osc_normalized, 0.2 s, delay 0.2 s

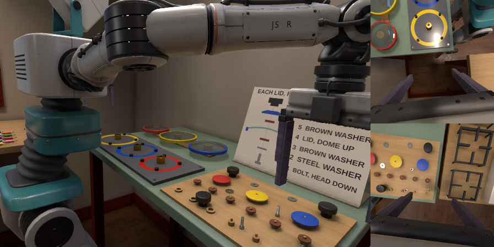R 217 -747 133, 0 0 -100, -9 -100 0, 128. L 329 377 135, 0 -17 -99, -100 0 0, 128. Base. Camera -190 -850 308, 67 71 -19, 73 -68 4

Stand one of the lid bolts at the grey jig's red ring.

[0.001, 0.034, -0.161, 0.009, -0.005, 0.015, -0.35, 0.000, 0.000, 0.000, 0.000, 0.000, 0.000, -1.00, 0.000, 0.000, 0.000]
